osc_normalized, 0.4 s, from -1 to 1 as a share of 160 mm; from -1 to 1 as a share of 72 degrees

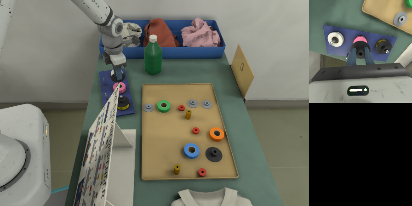R 457 317 100, 0 0 -100, 15 -99 0, 22. Base. Camera 365 -398 720, 22 62 -75, 95 -32 1

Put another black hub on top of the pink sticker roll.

[-0.004, 0.004, -0.031, 0.000, 0.000, 0.000, 0.69, 0.000, 0.000, 0.000]
